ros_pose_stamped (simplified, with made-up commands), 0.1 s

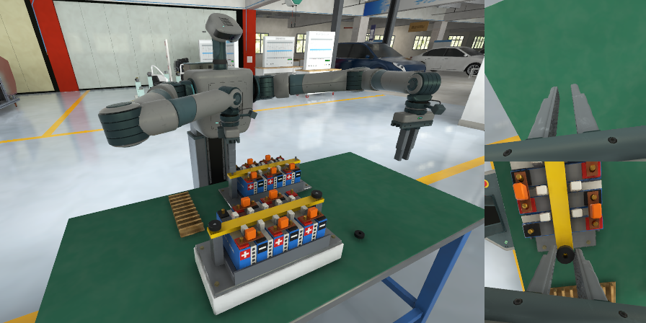R 378 -123 143, 0 0 -100, 94 -35 0, 29. L 699 422 178, 0 0 -100, -27 -96 0, 21. Base. Camera 1095 -490 538, -79 45 -42, 50 86 -2
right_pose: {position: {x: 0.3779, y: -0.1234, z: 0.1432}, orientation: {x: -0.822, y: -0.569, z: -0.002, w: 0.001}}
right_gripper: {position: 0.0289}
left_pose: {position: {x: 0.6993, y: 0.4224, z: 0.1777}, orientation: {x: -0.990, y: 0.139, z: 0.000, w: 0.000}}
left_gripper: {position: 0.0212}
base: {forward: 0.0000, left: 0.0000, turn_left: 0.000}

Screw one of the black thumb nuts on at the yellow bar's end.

right_pose: {position: {x: 0.3782, y: -0.1234, z: 0.1355}, orientation: {x: -0.822, y: -0.569, z: -0.003, w: 0.001}}
right_gripper: {position: 0.0000}
left_pose: {position: {x: 0.6994, y: 0.4224, z: 0.1777}, orientation: {x: -0.990, y: 0.139, z: 0.000, w: 0.001}}
left_gripper: {position: 0.0218}
base: {forward: 0.0000, left: -0.0001, turn_left: 0.000}
